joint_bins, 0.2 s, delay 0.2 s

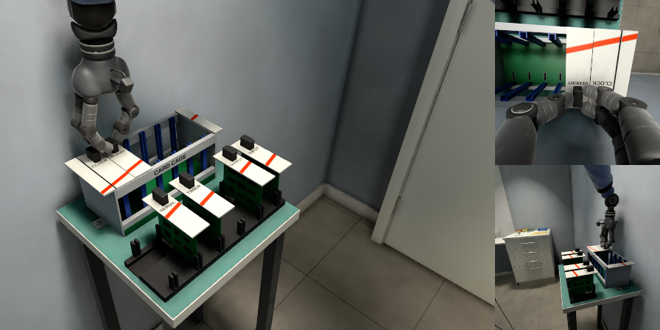R joints 111 7 -124 71 -64 32 70, 923 29 148, -2 6 -100, 7 100 6, 11, tips 0 -17 176, 15 16 178, -15 17 177. Torso joints 646. Camera 275 429 652, 46 -63 -62, -79 -62 4

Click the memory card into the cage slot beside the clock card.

128 128 128 128 128 128 128 27 128 128 128 128 128 128 128 128 128 128
